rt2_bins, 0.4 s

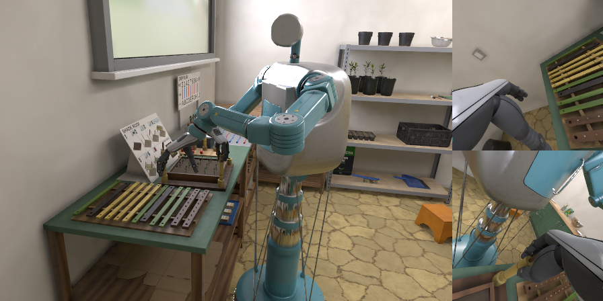R 292 -141 962, -3 2 -100, -41 91 3, 18, tips 14 33 125, 23 67 127, 4 65 126. L 515 211 1052, 0 0 -100, -100 0 0, 96, tips 15 12 123, 21 -106 124, 4 -106 125. Base. Camera 584 1203 1456, -22 -92 -32, -98 22 3

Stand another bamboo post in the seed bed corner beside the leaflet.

0 128 128 128 128 128 128 166 129 120 127 127 132 126 128 133 128 128 128 128 128 128 128 0 128 128 128 128 128 128 128 128 128 128 128 128
